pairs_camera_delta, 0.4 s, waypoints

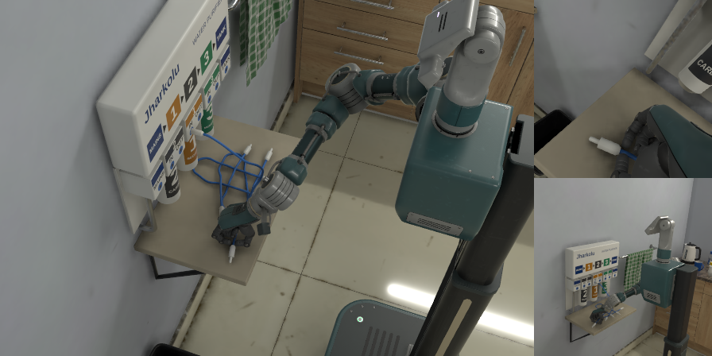R -83 168 1668, -3 73 69, -99 -13 9, 1, tips 18 35 104, 19 59 105, 6 43 73, -10 40 65, -21 39 59. Camera 1436, 1 -60 -80

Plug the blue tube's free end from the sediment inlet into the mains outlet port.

position x=+0 y=+2 z=+4 rotation rx=+0.1 ry=+0.0 rz=+0.1 grip=-1 thumb thumb_x=+0 thumb_y=+1 thumb_z=+2 index index_x=-1 index_y=-3 index_z=+2 middle middle_x=+0 middle_y=+0 middle_z=+2 ring ring_x=+0 ring_y=+0 ring_z=+2 little little_x=+0 little_y=+0 little_z=+1
